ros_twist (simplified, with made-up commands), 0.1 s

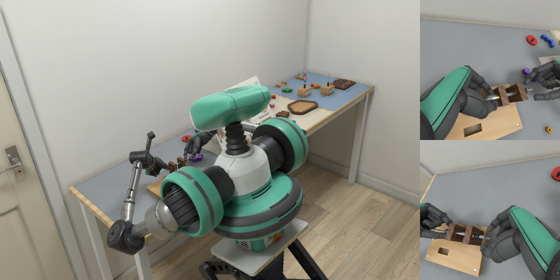R 536 -169 881, -22 75 -63, 93 -3 -36, 17, tips 15 24 124, 15 70 125, 6 42 72, -10 40 65, -21 39 59. L 536 -51 880, -26 -73 -63, -93 1 37, 3, tips 15 -34 124, 16 -59 125, 7 -45 63, -10 -43 56, -22 -42 51. Base. Camera -600 697 1773, 65 -57 -50, -69 -72 -6

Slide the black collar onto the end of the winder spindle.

right_twist: {linear: {x: -0.036, y: -0.079, z: 0.144}, angular: {x: 0.36, y: 0.05, z: -0.21}}
right_gripper: {position: 0.034}
right_thumb: {thumb_x: -0.001, thumb_y: -0.054, thumb_z: 0.000}
right_index: {index_x: 0.000, index_y: 0.055, index_z: 0.000}
right_middle: {middle_x: 0.000, middle_y: 0.001, middle_z: 0.011}
right_ring: {ring_x: 0.000, ring_y: 0.000, ring_z: 0.000}
right_little: {little_x: 0.000, little_y: 0.000, little_z: 0.000}
left_twist: {linear: {x: 0.000, y: 0.000, z: 0.000}, angular: {x: 0.00, y: 0.00, z: 0.00}}
left_gripper: {position: 0.000}
left_thumb: {thumb_x: 0.000, thumb_y: 0.000, thumb_z: 0.000}
left_index: {index_x: 0.000, index_y: 0.000, index_z: 0.000}
left_middle: {middle_x: 0.000, middle_y: 0.000, middle_z: 0.000}
left_ring: {ring_x: 0.000, ring_y: 0.000, ring_z: 0.000}
left_little: {little_x: 0.000, little_y: 0.000, little_z: 0.000}
cmd_vel: {linear: {x: 0.000, y: 0.000}, angular: {z: 0.00}}
